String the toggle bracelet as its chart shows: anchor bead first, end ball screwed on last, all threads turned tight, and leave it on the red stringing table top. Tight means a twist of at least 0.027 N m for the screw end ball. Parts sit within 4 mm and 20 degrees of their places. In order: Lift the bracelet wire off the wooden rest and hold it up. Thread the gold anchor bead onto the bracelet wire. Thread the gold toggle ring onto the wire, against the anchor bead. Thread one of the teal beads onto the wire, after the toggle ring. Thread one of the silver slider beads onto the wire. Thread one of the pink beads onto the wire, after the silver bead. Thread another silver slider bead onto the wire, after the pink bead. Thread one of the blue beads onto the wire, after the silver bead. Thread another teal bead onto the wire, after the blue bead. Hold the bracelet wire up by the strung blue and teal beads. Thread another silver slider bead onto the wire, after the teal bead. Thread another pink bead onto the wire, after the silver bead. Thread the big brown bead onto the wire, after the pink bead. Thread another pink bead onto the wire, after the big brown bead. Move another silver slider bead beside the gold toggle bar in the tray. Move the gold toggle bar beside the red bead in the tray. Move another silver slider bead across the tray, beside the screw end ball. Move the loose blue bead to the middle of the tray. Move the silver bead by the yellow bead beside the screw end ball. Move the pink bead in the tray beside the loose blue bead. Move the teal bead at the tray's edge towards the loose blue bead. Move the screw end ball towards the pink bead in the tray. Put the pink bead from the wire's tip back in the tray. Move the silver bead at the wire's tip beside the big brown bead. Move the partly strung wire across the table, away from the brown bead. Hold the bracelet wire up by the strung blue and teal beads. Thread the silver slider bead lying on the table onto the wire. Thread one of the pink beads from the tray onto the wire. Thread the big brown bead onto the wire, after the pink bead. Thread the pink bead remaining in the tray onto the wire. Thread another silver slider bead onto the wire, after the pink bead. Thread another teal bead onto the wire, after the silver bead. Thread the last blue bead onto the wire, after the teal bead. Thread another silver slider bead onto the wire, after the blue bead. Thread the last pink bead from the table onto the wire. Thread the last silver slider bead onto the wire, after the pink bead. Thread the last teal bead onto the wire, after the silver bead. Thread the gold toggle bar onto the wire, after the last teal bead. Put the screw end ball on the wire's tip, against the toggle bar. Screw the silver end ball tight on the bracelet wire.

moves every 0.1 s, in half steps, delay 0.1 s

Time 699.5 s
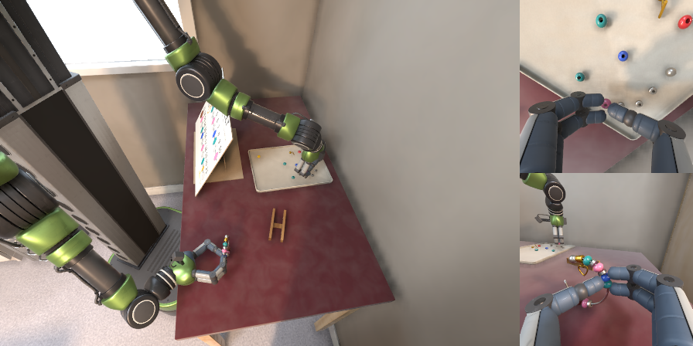C550 R479667313596499529528484406005t500488629i512511630m488511630e386597311 L548675397498600498574503567002t500510629i512488631m488493630e458587408

hold
hold
hold
hold
hold
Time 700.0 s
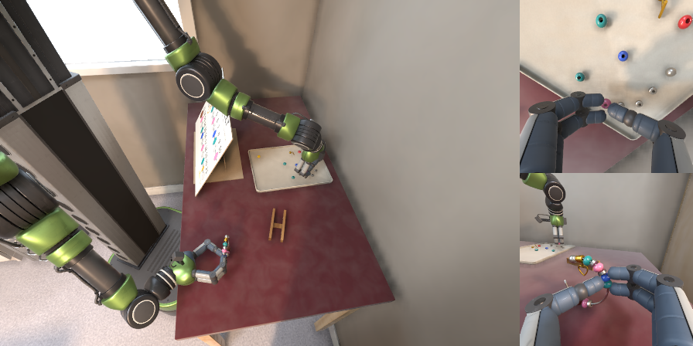C550 R479667313596499529528484406005t500488629i512511630m488511630e386597311 L548675397498600498574503567002t500510629i512488631m488493630e458587408

hold
hold
hold
hold
hold
